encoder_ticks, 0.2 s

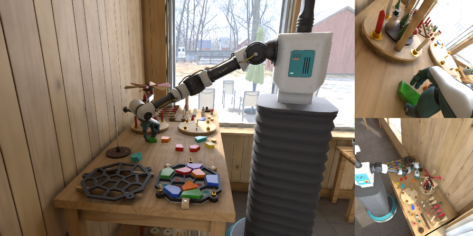R joints -4 62 53 54 -104 156, 111 -709 29, 0 0 -100, -99 15 0, 43, tips 15 18 124, 24 76 125, 6 75 125, -10 40 66, -21 39 60. Torso joints 413. Base. Camera 1131 -130 489, -89 -36 -29, -37 93 0
2000,2751,2655,2665,870,3820,43,15,18,124,24,76,125,6,75,125,-10,40,66,-21,39,60,413,0,0,2048

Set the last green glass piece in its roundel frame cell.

2005,2745,2649,2654,873,3818,36,15,21,124,24,71,125,6,70,125,-10,41,65,-21,39,59,413,0,0,2048
